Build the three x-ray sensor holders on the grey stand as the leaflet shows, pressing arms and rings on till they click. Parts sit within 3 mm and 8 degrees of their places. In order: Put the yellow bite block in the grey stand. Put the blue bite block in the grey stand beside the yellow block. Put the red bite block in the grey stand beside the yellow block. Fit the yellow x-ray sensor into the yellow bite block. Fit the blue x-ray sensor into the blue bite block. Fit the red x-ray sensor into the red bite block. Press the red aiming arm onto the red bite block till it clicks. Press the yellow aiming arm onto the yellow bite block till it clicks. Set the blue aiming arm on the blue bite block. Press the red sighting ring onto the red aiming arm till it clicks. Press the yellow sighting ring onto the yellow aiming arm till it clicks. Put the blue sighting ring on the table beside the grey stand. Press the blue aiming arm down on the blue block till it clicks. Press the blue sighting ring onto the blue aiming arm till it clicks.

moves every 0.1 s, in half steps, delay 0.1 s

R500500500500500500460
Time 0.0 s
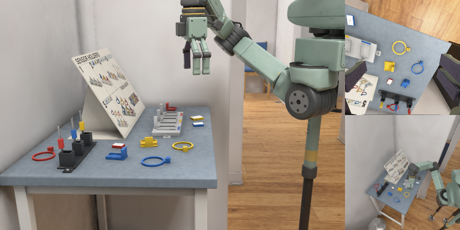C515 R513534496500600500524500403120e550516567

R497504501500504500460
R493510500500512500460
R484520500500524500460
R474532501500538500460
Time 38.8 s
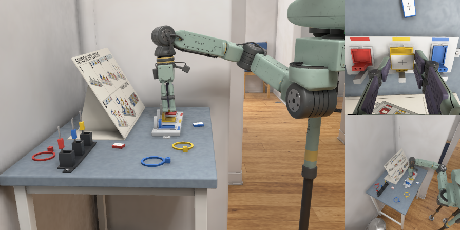C515 R494573557506600494492494400043e574535587

hold
R500512500e504496500
R501522498501502498500e503494499
R501526498e507490500
R500524500e505490499
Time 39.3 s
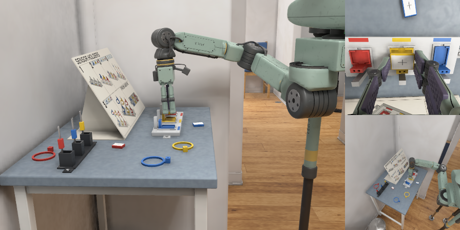C515 R494576557507600494491495401043e574535587

R500518500e504498500
R500514500e502502501
R500508500
R502504501
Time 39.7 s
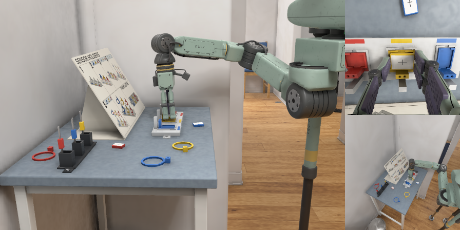C515 R494580557507600494491495401043e575534587

hold
R499500502
R496500502
R495500504
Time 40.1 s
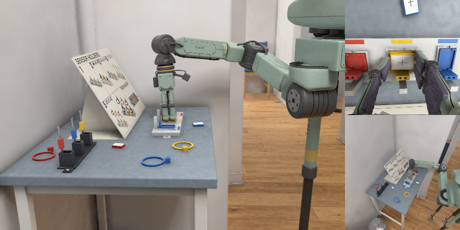C515 R494580557507600494491495401043e575534587

R498500503502500501500
R500502500504500505500
R500504500508500510500
R501504498509500512500
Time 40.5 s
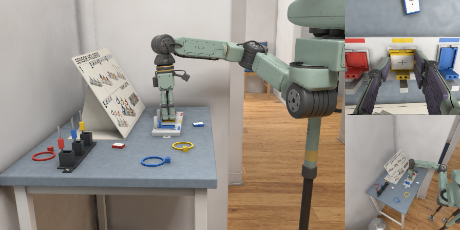C515 R494581557506600495491496400043e575534587

R501502498
R501502498
R501502498500500500500
hold
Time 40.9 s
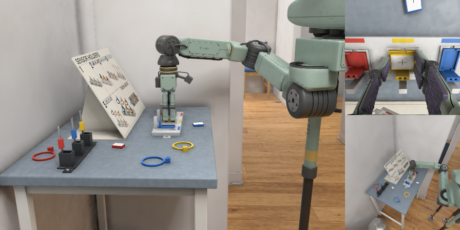C515 R494581557500600500492500400043e578534588

hold
hold
R500500500500500500513
hold
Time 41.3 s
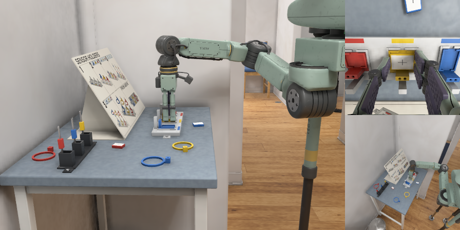C515 R494581557500600500492500400043e578534588

hold
hold
hold
hold
R500494500
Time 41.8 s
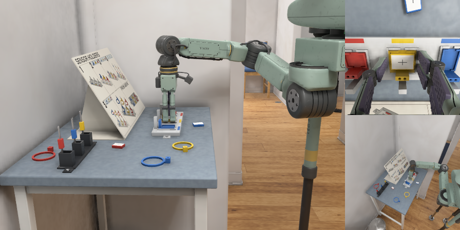C515 R494581557500600500492500400056e578534588

R500482500
R500468500
R500460500
R500468500
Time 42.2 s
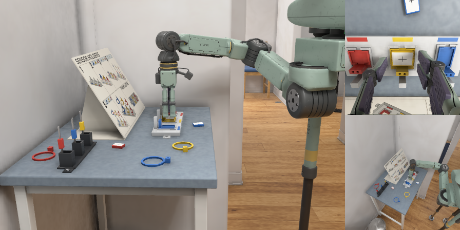C515 R494576557500600500492500400056e578532587

R500484500
hold
hold
R513504498500498500488
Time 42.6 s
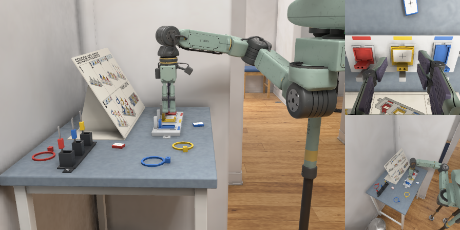C515 R494573557500600500492500400056e578530587

R529506494500494500500
R557508487500486500500
R578510481500480500500
R590512481500478500500
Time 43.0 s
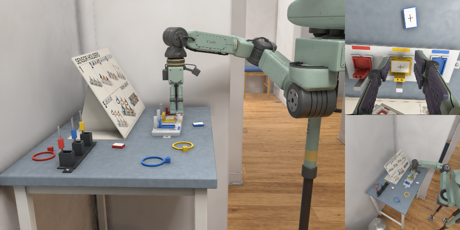C515 R503575555500600500499500400044e583531588

R587510482499478497500
R565508485499482497500
R538506490498490499500
R518504497e516500500
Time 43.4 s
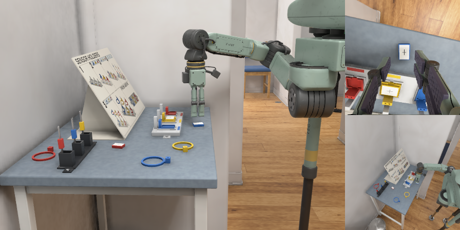C515 R519577551500600500513500401044e597534591

R507502500499498497500
R504500500
hold
hold
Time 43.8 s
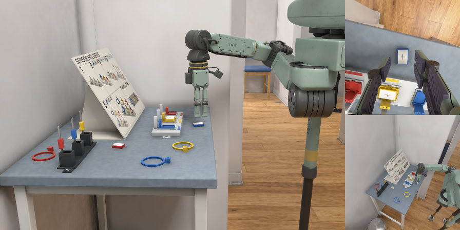C515 R520577551500600500514500401044e599534591

hold
R498512499
R499524497500502500500
R499534497
R500538500
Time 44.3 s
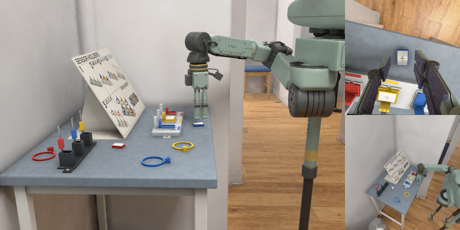C515 R520580551501600500513500401044e599536592

R500530500
R500518500
hold
R500502500
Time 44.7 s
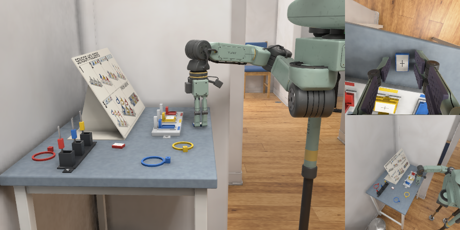C515 R520586551501600500513500401044e599539592

R500500500500500500475
hold
hold
hold
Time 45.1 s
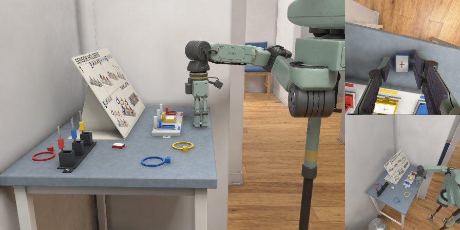C515 R520586551501600500513500401035e599539592

hold
hold
hold
hold
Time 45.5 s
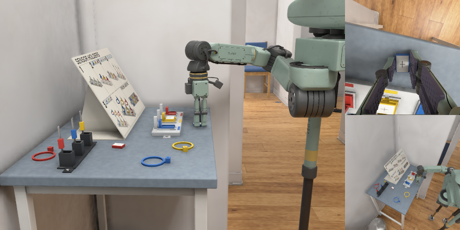C515 R520586551501600500513500401026e599539592

R500498500
R500490500
R500478500
R500470500
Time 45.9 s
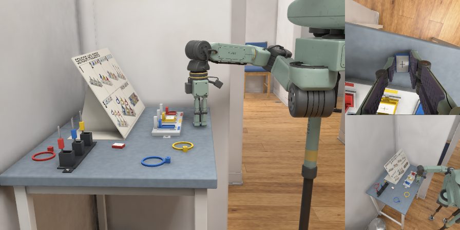C515 R520585551501600500513500401025e599539592

R500466500
R500476500
R500492500
hold
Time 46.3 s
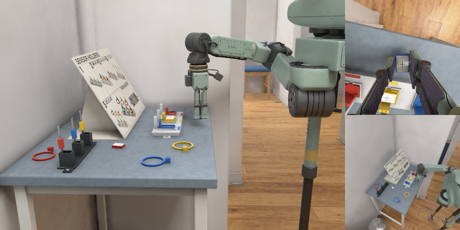C515 R520579551501600500513500401025e599536591

hold
R486498492500504500500
R467494481498508499500
R441488465495512497500e431476487
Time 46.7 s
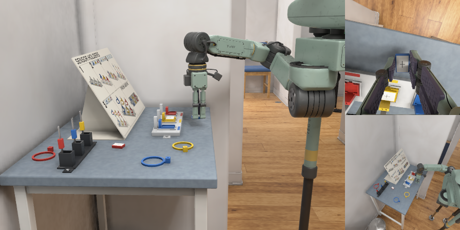C515 R518578550501600500511499401025e597535591

R421482453491518495500e410470479
R408480443491520495500
R413482446491520495500
R436486460493516496500
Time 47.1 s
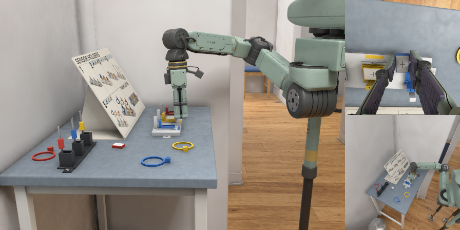C515 R499574538506600493496493400025e574529585

R460492477497510498500
R481496489
R491498495499502502500
hold
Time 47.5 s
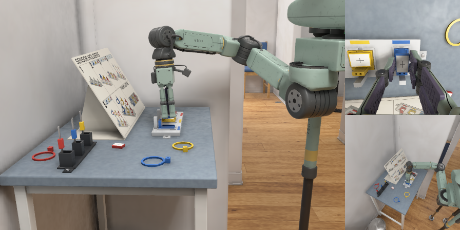C515 R494573535506599491492491401025e568529583

hold
hold
R500512500499500497500
R500522500
